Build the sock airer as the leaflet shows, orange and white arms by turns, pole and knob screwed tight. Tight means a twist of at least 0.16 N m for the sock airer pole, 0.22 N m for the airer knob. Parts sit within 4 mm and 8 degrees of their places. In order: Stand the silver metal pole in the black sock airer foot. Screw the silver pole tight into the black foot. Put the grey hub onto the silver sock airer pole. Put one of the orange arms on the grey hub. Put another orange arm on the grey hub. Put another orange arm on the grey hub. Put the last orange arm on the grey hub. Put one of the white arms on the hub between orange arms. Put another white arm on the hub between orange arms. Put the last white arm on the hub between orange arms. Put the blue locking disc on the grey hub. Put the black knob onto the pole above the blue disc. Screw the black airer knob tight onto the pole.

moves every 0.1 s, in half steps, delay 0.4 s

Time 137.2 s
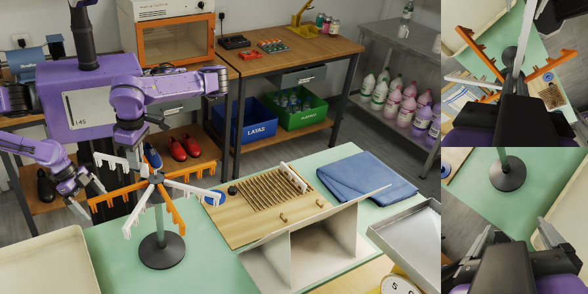C537 R412721462553583483468501405094e310634461 L450667450500600500529500596011e500634514

hold
hold
hold
L500514500
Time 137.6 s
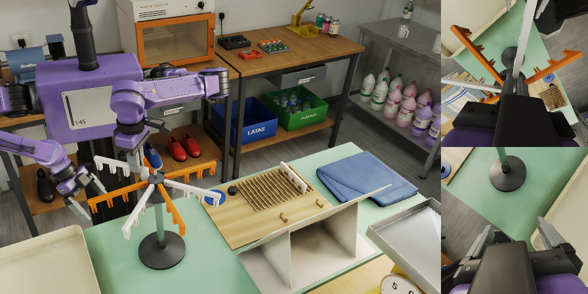C537 R412721462553583483468501405094e310634461 L450670450500600500529500596011e501635514

L500530500
L502538502
L502532500e508524497
L500518500
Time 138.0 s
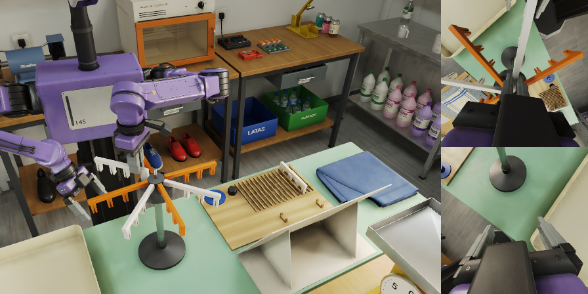C537 R412721462553583483468501405094e310634461 L450670450500600500529500596011e501635514

L500508500500500500514
L500502502500500500513
hold
hold
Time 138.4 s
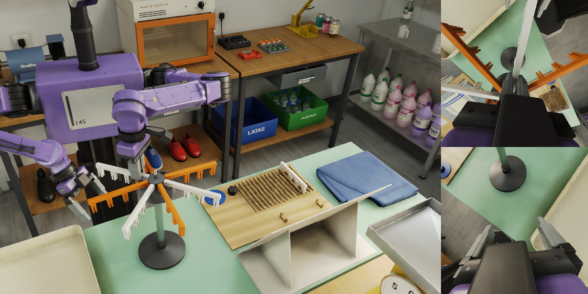C537 R412721462553583483468501405094e310634461 L450676450500600500529500596011e502639514

L502492500
L512456503
L525416509
L556390520e506444537
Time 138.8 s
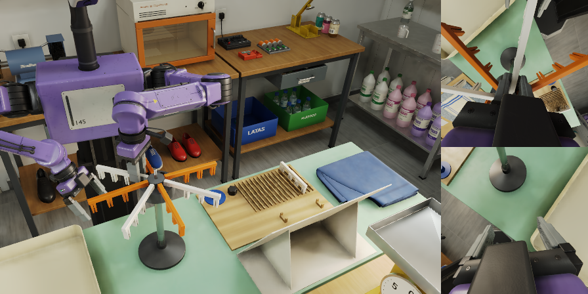C537 R412721462553583483468501405094e310634461 L450677450500600500529500596024e503640513

L585392530500498500500e519452550
L619420535500482500500e537468564
L641452538500464500500e546482574
L653486539502446500500e553498580
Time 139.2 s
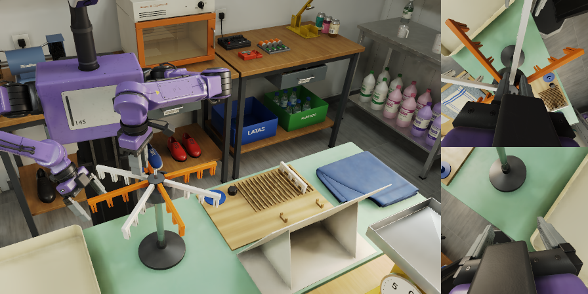C537 R412721462553583483468501405094e310634461 L453668451500600500529500596024e502636515

L654510543502434500500e553512580
L649528551502428498500e553522584
L642540560502426498500e551530588
L635548569502426498500e546534592
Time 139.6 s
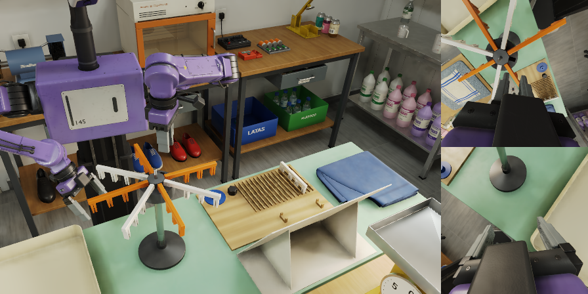C537 R412721462553583483468501405094e310634461 L473654457500600499516501599024e508629525

L630554577502426498500e542542595
L623562584500428498500e537550599
L617566591500428498500e531558602
L610570597502426498500
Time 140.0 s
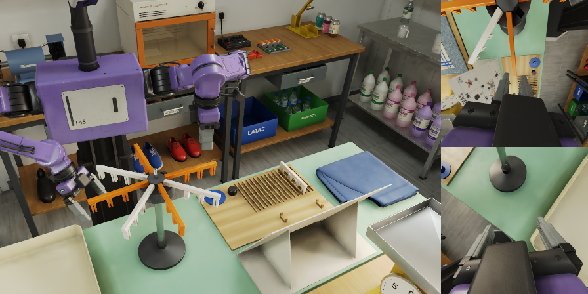C537 R412721462553583483468501405094e310634461 L499659466499600500473500596024e517632540

L604572600502426500500
L599576604502426500500
L595576605502428500500
L591580609502426498500
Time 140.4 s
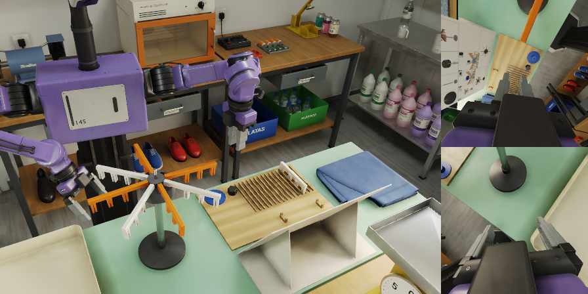C537 R412721462553583483468501405094e310634461 L521669480500600499435500576024e525641558

L589580608502426498500
L587584608502426498500
L585584608502428500500
L583590608502428500500
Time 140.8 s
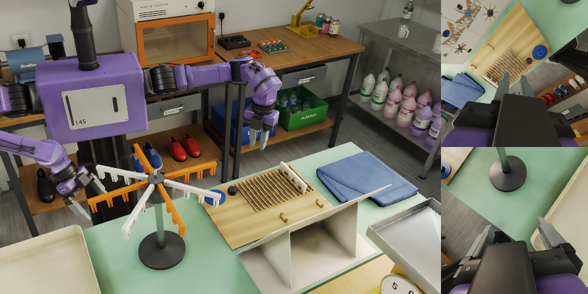C537 R412721462553583483468501405094e310634461 L539682498499600499408499540024e526652575

L581594606502428498500
L578600599502432498500
L570602592502440498500
L560598577500460498500
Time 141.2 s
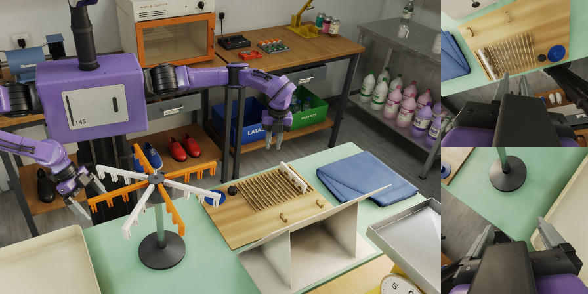C537 R412721462553583483468501405094e310634461 L554697517499600500400499496024e523665589

L545590561
L532576542
L519562526
L513548513
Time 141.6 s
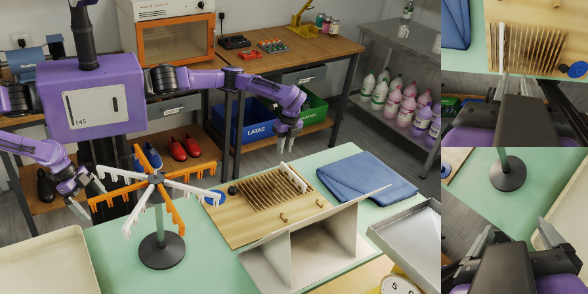C537 R412721462553583483468501405094e310634461 L566712532499600500408499461024e518673598

L505536507
L502522504
L500510502
hold
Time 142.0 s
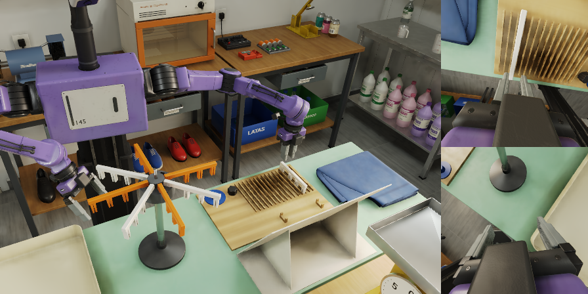C537 R412721462553583483468501405094e310634461 L573728541500600500411500453024e515677601

hold
hold
hold
hold
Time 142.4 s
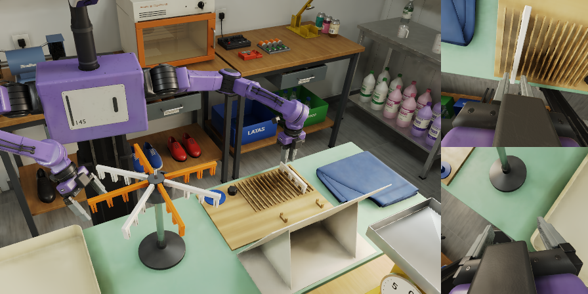C537 R412721462553583483468501405094e310634461 L574731542500600500411500454024e515678602

L500520500
L500540500
L500552500
L500544498
L502528500
L500512500500500500476
hold
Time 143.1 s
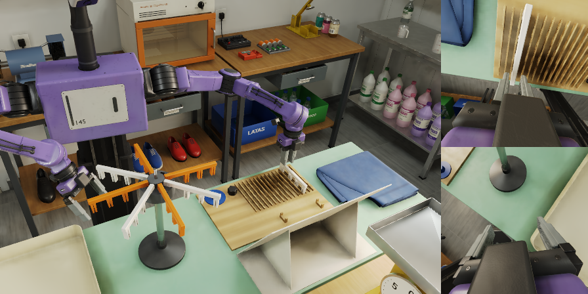C537 R412721462553583483468501405094e310634461 L574734542500600500411500453024e515678602

hold
hold
L500492498
L499456494
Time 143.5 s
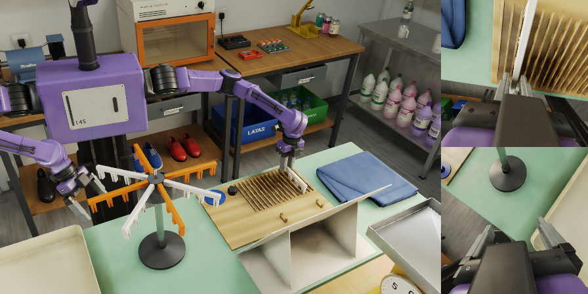C537 R412721462553583483468501405094e310634461 L574741542500600500411500454012e515679601

L493412487
L485376472
L477362457502506500500e518470482
L470362440502532500500
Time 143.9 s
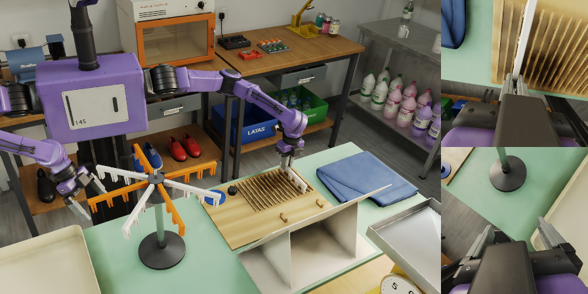C537 R412721462553583483468501405094e310634461 L574740542500600500411500454011e515679601

L466368430502564502500
L461376419500594502500
L457382415500610502500
L452388408500618500500
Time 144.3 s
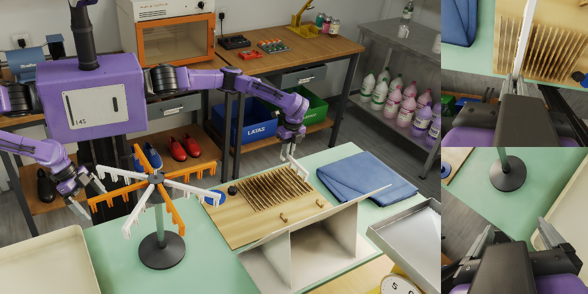C537 R412721462553583483468501405094e310634461 L572722538500600500411500454011e516675600

L450394404500620500500
L447400401500620500500
L443404399500620502500
L437406400500620502500
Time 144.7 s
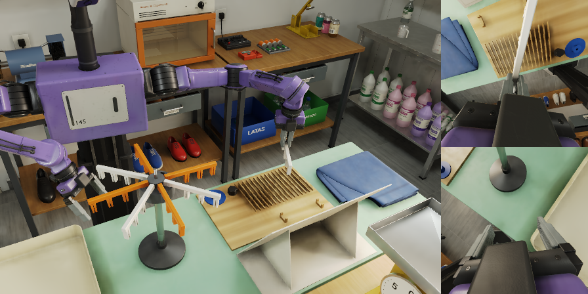C537 R412721462553583483468501405094e310634461 L564697523500600500400500510011e522667593

L428410403500620502500
L420416407498618500500
L411422410498618500500
L401430415498618500500
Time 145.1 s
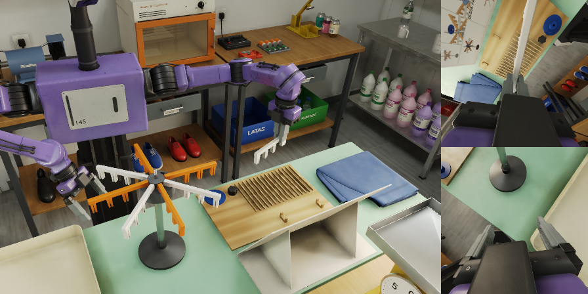C537 R412721462553583483468500405094e310634461 L555680505500600501434499575011e526656580

L392438420500620502500
L381448426500620502500e479450435
L375456432500620502500e477456439
L368466441498618502500e476460445
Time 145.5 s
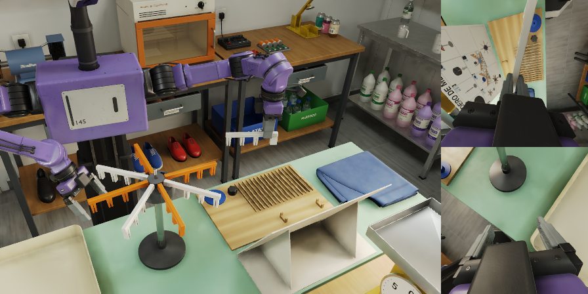C537 R412721462553583483468500405094e310634461 L540665489500600501501499600011e526644566

L363474449498618502500
L360484454500618502500
L358492456500618502500
L358502458500612502500
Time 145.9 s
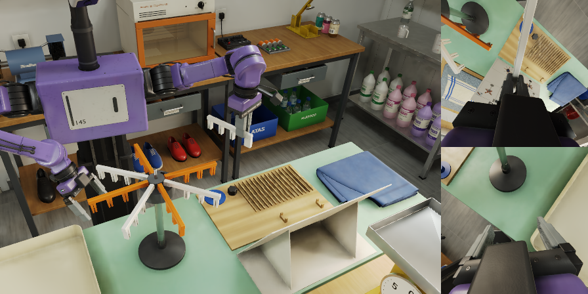C537 R412721462553583483468501405094e310634461 L519656476501600501568499573011e522635554

L362512458500600502500
L377522464500566502500
L399532469500532502500
L428538476
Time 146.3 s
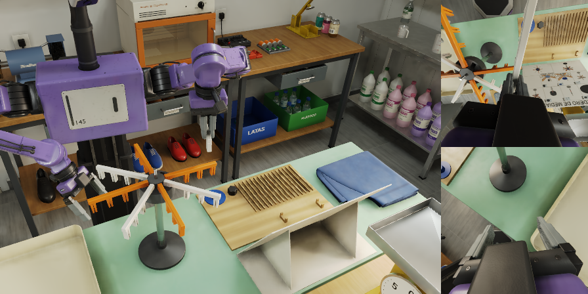C537 R412721462553583483468500405094e310634461 L494653468501600501600499509011e517630543

L452542483
L473538489
L485532494
L492520497
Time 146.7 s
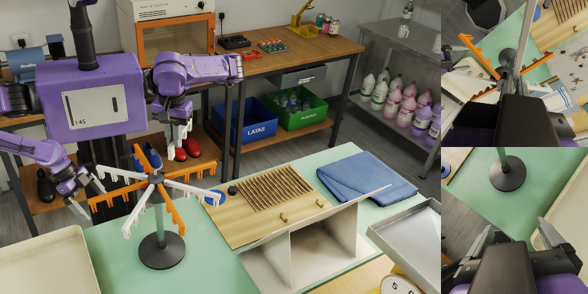C537 R412721462553583483468501405094e310634461 L473657462501600501596500471011e512631530

hold
L500502500
hold
hold
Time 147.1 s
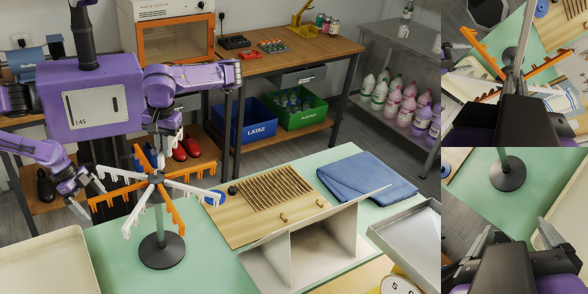C537 R412721462553583483468501405094e310634461 L467663460500600501596500471011e511634526

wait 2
L500506500
L500514500
L500522500
L500524500
L500522500
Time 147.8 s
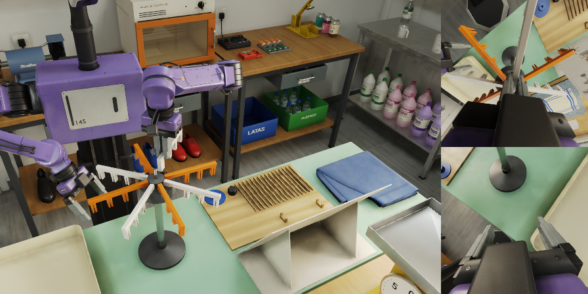C537 R412721462553583483468501405094e310634461 L467664459500600501596500471011e511634526

L500518500
L500512502
L500510502500502500500
L500508500
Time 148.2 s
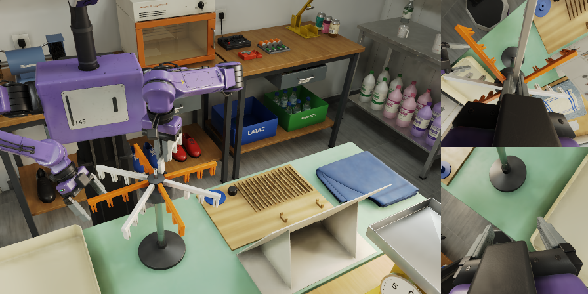C537 R412721462553583483468501405094e310634461 L467666459500600501596500471011e512636526

hold
hold
hold
hold
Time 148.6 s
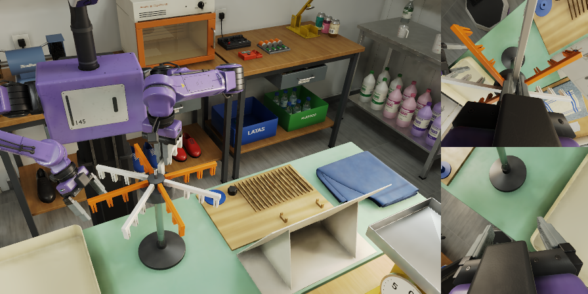C537 R412721462553583483468501405094e310634461 L467670460500600500596500471011e513638526

L500514500
L500530500
L500538500
L500532500
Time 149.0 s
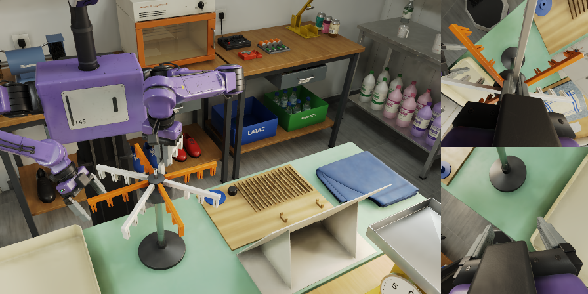C537 R412721462553583483468501405094e310634461 L467670459500600501596500471011e513638526

hold
L500508502500500500515
L500502500500500500513
L500502500
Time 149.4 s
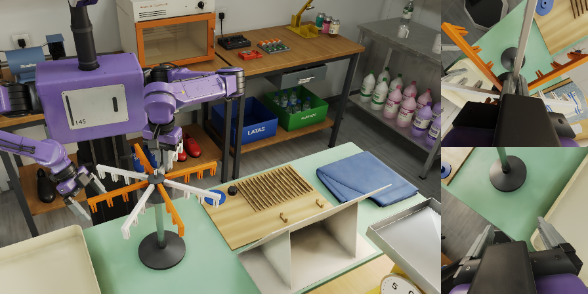C537 R412721462553583483468501405094e310634461 L467675459500600501596500471011e513640526

hold
L502492502
L509456505
L525418509500498500500
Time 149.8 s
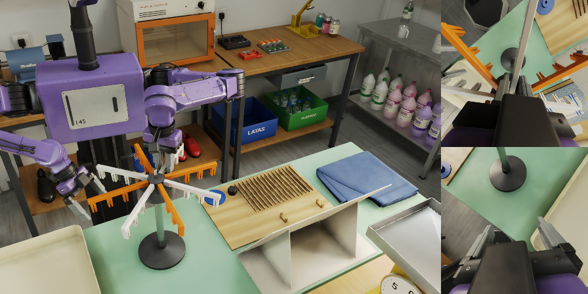C537 R412721462553583483468501405094e310634461 L467677460500600500596500471024e514642526

L557396516500490500500
L586402526500476500500
L607430530500442500500e515468560
L617460529500410500500e517478562
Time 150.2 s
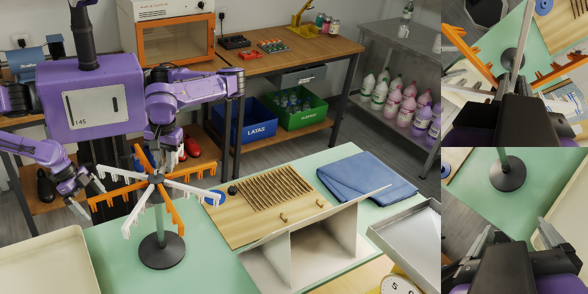C537 R412721462553583483468501405094e310634461 L468673460500600500596500471024e514640527

L619486529500386498500e519488563
L617500529500378498500
L613516533502376498500
L610528538502378500522
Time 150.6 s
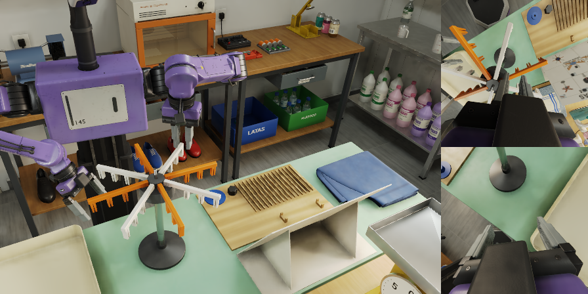C537 R412721462553583483468501405094e310634461 L483657464500600500600500492024e515632534

L600546545500378498500
L585562552500378498500e525532567
L560580557500378498500e526544569
L538592561502378500500e525552569
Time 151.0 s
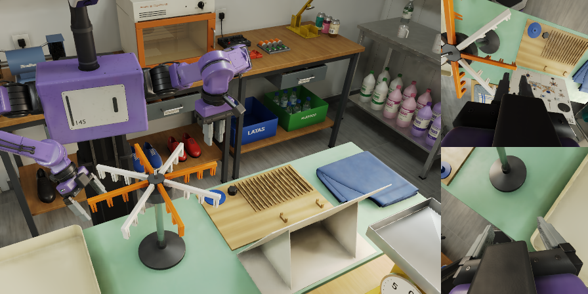C537 R412721462553583483468501405094e310634461 L504658469500600500579500561024e518630546

L511600560502380500500
L493602560502380500500
L478604556502380498500
L468602555500378498500
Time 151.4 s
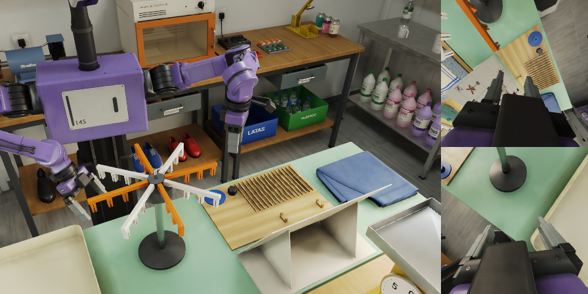C537 R412721462553583483468501405094e310634461 L518669478500600500516500599046e523635557

L462602552500378500500
L460602550500378500500
L463604546502378500500
L465608544502378500500
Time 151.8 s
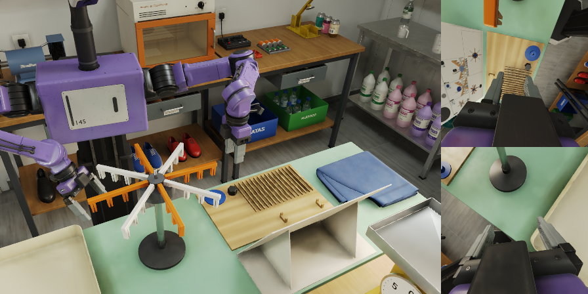C537 R412721462553583483468501405094e310634461 L517688488500600500445500583046e526644570

L467610541500378500500
L470610537500384500500
L474604531500412500500
L481598526500444500500
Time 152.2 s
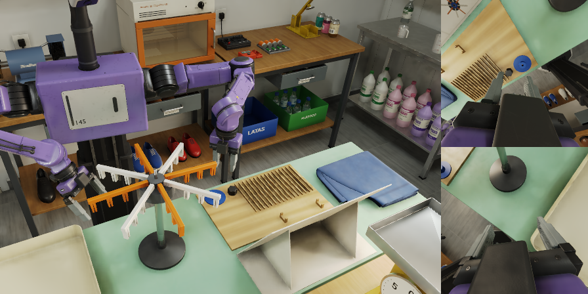C537 R412721462553583483468501405094e310634461 L511706497500600500403500523046e526655579

L488584517
L493570511
L495552506500498502500
L498538504
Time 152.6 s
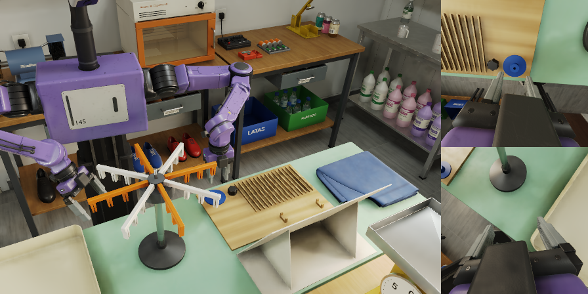C537 R412721462553583483468501405094e310634461 L506723503500600501407501464046e525664584

L498522502
hold
hold
hold
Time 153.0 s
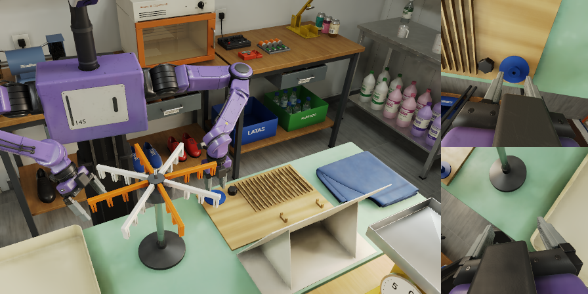C537 R412721462553583483468501405094e310634461 L504738505500600501412500453046e525665585

hold
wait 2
L502516500
L502534502
L502542502
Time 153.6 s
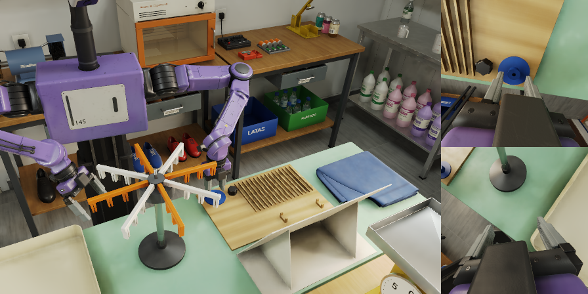C537 R412721462553583483468501405094e310634461 L504740506499600500412500453046e525665584

L500536502
L500520500498500498500
L500508500498500498460
L498500500498500500460
L498500500500500500460
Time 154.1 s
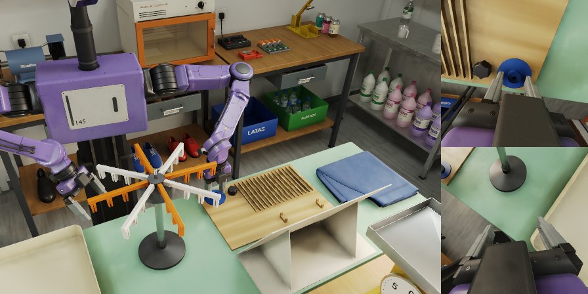C537 R412721462553583483468501405094e310634461 L504744506500600501412500453046e525663583

L500500500
L500494500
L502456496
L505412492
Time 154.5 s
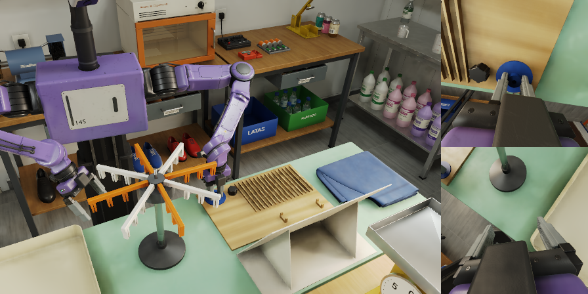C537 R412721462553583483468501405094e310634461 L504747506500600500412500453029e526663582

L510374485
L517358478
L524354466
L531354457
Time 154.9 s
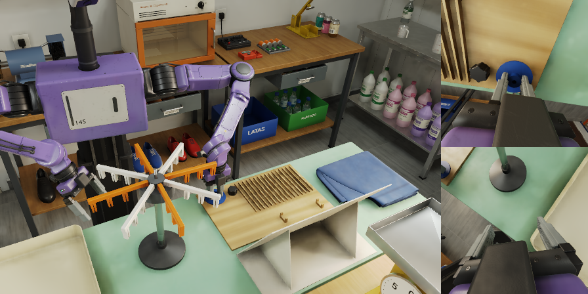C537 R412721462553583483468501405094e310634461 L504745506500600500412500453029e525663582

L538356450
L542358444
L545362439e501414438
L546366435e495416435
